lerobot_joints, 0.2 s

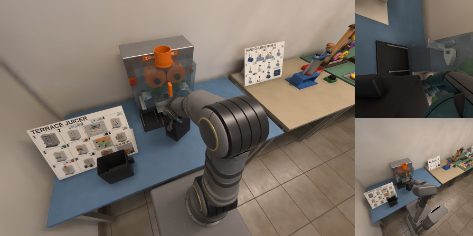R joints 5 3 6 131 -30 11 -8, 459 -16 219, 8 -44 -90, 88 45 -14, 81, tips 12 -11 103, 18 91 102, 4 89 105. Torso joints 579. Base. Camera 11 132 786, 60 -23 -77, -36 -93 0
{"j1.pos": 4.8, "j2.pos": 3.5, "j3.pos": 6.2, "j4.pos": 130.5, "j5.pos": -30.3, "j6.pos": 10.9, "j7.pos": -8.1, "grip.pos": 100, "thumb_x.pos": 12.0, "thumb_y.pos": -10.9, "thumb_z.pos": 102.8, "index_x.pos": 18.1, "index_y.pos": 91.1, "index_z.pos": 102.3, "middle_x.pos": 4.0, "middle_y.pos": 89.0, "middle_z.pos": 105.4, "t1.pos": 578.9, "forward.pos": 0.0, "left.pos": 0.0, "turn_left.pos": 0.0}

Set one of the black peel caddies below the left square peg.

{"j1.pos": 19.6, "j2.pos": 6.3, "j3.pos": 25.6, "j4.pos": 129.1, "j5.pos": 7.4, "j6.pos": 8.9, "j7.pos": -56.0, "grip.pos": 91, "thumb_x.pos": 10.9, "thumb_y.pos": 12.1, "thumb_z.pos": 105.8, "index_x.pos": 18.0, "index_y.pos": 75.2, "index_z.pos": 106.2, "middle_x.pos": 3.5, "middle_y.pos": 75.0, "middle_z.pos": 106.2, "t1.pos": 579.0, "forward.pos": 0.0, "left.pos": 0.0, "turn_left.pos": 0.0}
